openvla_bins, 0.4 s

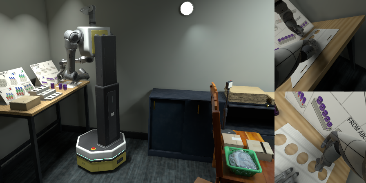R -912 -133 2667, 41 88 25, -91 38 13, 27, tips 15 21 122, 17 80 123, 7 47 80, -11 43 72. L -712 -56 2599, -1 93 36, 81 21 -55, 40, tips 30 -105 101, 29 -155 104, 5 -166 110, -19 -156 106. Base. Camera 665, 1 -96 -28

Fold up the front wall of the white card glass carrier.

130 144 132 128 128 128 64 128 128 128 128 128 128 128 128 128 128 128 128 128 128 128 128 128 128 61 128 128 128 128 128 128 128 128 128 128 128 127 128 128 128
